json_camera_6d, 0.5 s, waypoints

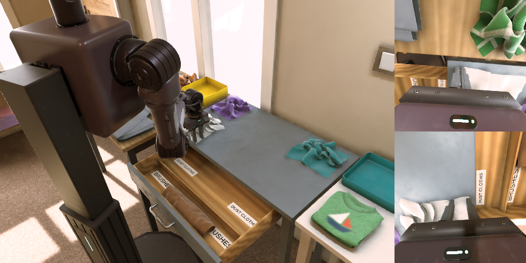R 4 28 1310, 10 80 59, -78 43 -45, 28. L -101 -37 1417, 11 80 59, 78 -44 44, 2. Base. Camera 1613, -10 -80 -59
{"right": {"position": [0.004, 0.028, 1.310], "rotation": [0.613, 0.417, -0.671, -0.784, 0.429, -0.449], "gripper": 0.028}, "left": {"position": [-0.101, -0.037, 1.417], "rotation": [-0.612, -0.416, 0.673, 0.783, -0.436, 0.443], "gripper": 0.002}, "base": [0.000, 0.000, 0.000]}

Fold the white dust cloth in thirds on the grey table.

{"right": {"position": [0.004, 0.031, 1.312], "rotation": [0.613, 0.416, -0.672, -0.784, 0.425, -0.452], "gripper": 0.025}, "left": {"position": [-0.101, -0.034, 1.418], "rotation": [-0.612, -0.416, 0.673, 0.784, -0.432, 0.446], "gripper": 0.004}, "base": [0.000, 0.000, 0.000]}
